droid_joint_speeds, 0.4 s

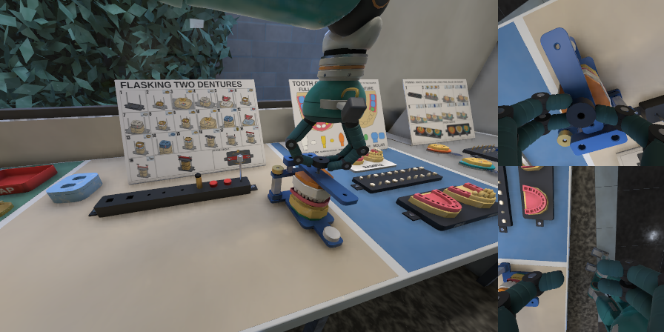R joints 67 100 -49 124 -74 90 22, 333 -360 1041, 0 0 -100, -93 -36 0, 34, tips 0 -27 130, 12 25 130, -12 25 131. L joints 96 5 -73 53 -95 86 148, 477 -134 921, 1 -1 -100, 16 99 -1, 21, tips 0 21 129, 12 -17 131, -12 -17 131. Torso joints 486. Base. Head 0 28. Camera 199 0 1070, 88 0 -47, 0 -100 0

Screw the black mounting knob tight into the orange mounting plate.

[0.00, 0.00, 0.00, 0.00, 0.00, 0.00, 0.00, 0.73, 0.000, 0.000, 0.000, 0.000, 0.000, 0.000, 0.000, 0.000, 0.000, -0.03, -0.02, -0.02, -0.02, -0.02, -0.03, -0.01, 0.95, 0.000, 0.000, 0.000, 0.000, 0.000, 0.000, 0.000, 0.000, 0.000, 0.000, 0.000, 0.000, 0.000, 0.00, 0.00]
